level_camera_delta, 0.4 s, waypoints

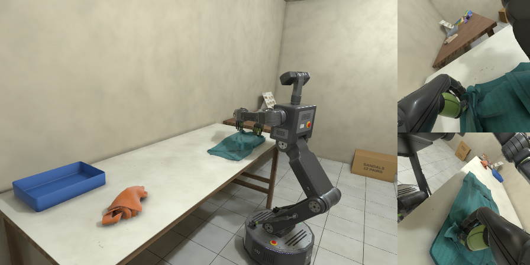R 566 581 2076, -3 100 -1, -60 -3 -80, 4, tips 16 40 123, 21 60 126, 4 58 125, -13 56 121, -28 59 109. L 420 574 2196, 3 100 8, -34 8 -94, 0, tips 17 -45 121, 21 -60 125, 4 -60 125, -12 -57 122, -28 -59 109. Base. Camera 1438, 1 27 96, 100 -5 0

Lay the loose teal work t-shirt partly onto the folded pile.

R504504504500500499526t498480501i500507499m500511500r500511500l500511500 L501501503500500500528t498521504i500494500m500493500r500489500l501490500 B500500500
